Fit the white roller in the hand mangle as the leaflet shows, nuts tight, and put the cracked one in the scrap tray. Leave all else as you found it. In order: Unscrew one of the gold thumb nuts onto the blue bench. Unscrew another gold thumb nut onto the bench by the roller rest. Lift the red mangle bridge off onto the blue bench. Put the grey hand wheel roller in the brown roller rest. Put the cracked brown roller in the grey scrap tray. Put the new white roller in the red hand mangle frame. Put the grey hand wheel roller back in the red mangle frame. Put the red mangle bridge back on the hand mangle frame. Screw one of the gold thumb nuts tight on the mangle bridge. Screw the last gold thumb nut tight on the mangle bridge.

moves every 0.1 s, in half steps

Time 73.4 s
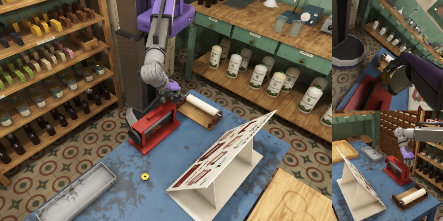C546 R503675444497600497570504571025t514527622i524566623m506567623r492529565l483531557e490621448

R501500502500506500500t500499500i499500500m500500499r499500500l500499500
R500500500500518500500i500501500m500501500r500499500l501500500
R500500500500554500500t500496500i500504500m500504500l501500500
R501498502500592500500t501495500i500507500m500507500r500500503l500500502
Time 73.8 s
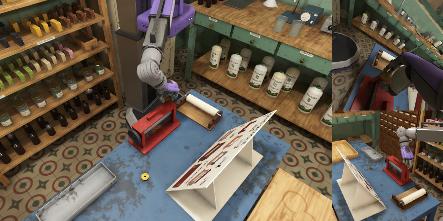C546 R503675444496600499587504549030t514524622i524569623m506570623r492528566l483531557e487622451

R499498503500610500500i500507500m500505500r500501506l500500508
R501498502499616498500i500504500l500500506
R501498502497614499500i500501500l500501509
R501498502498616501500i500499500r500501503
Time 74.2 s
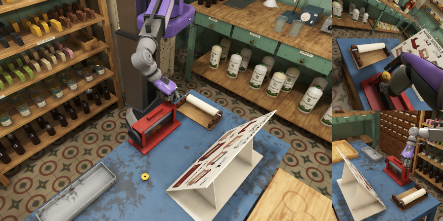C546 R503675444496600502595504468038t515521622i524574623m506573623r492529572l482531565e482621470

R498498501498614501500r500501503l500501505
R500498500496616502500r500501503l500502504
R501496502496614502500r500501503l500501502
R502496504496614502500t500501500r499501503l500501502
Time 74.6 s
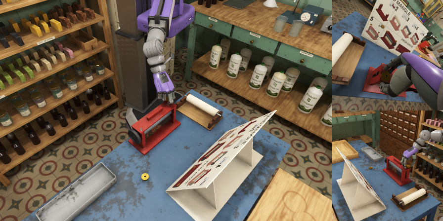C546 R503675444499600505538505408037t515521622i524573623m506573623r492531577l482532569e490621489

R501498502496610502500
R502498499496608502500l501500502
R502498499499606503500
R502498499499608503500
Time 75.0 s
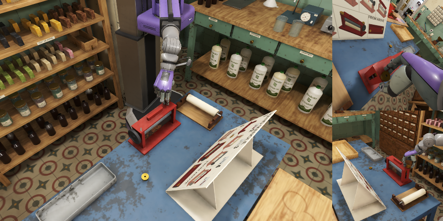C546 R503675444503600505461505408037t515522622i524573623m506573623r491531579l482532570e506621494

R500498500499610503500
R500498500499614503500
R500498500502616504500
R500498500502616504500
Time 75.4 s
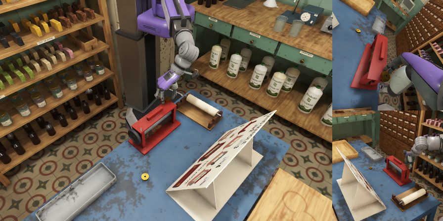C546 R503675444505600501406505468036t515522622i524573623m506573623r491531579l482532571e520621483

R500498500502616504500
R500498500503614501500
R500498500503616501500
R500498500503612501500
